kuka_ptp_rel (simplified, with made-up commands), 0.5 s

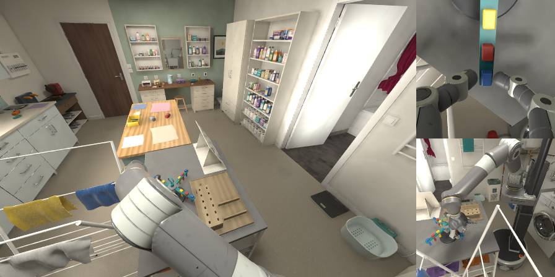R joints -77 50 -27 82 2 67 138, 390 524 985, 1 -9 -100, -35 -93 8, 22, tips 0 -23 176, 30 123 158, 0 21 178, -30 124 158. Torso joints 853. Base. Camera 27 170 1738, 80 12 -58, 14 -99 0

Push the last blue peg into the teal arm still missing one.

PTP_REL {A1 -0.68, A2 -3.77, A3 -1.75, A4 -0.51, A5 -2.28, A6 5.13, A7 0.53}
GRIP(64.9)
SET_thumb({thumb_x 0.0, thumb_y -24.4, thumb_z 0.1})
SET_middle({middle_x 0.0, middle_y 23.8, middle_z 0.1})
